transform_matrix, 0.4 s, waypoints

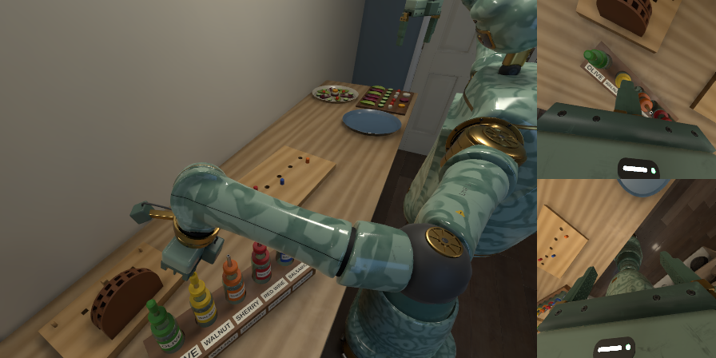R 310 -302 461, 0 0 -100, -56 -83 0, 110. L 427 666 223, 30 9 -95, 28 -96 -1, 0. Base. Camera 131 814 653, 47 -64 -61, -82 -58 -2
right matrix: 0.828 -0.560 0.001 0.310 -0.560 -0.828 0.002 -0.302 0.000 -0.003 -1.000 0.461; gripper: 0.110
left matrix: 0.911 0.278 0.304 0.427 0.262 -0.960 0.093 0.666 0.318 -0.005 -0.948 0.223; gripper: 0.000
base: 0.000 0.000 0.000

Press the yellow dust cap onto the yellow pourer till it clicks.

right matrix: 0.828 -0.560 0.001 0.310 -0.560 -0.828 0.002 -0.302 -0.001 -0.003 -1.000 0.461
left matrix: 0.911 0.279 0.304 0.428 0.262 -0.960 0.094 0.667 0.318 -0.006 -0.948 0.219
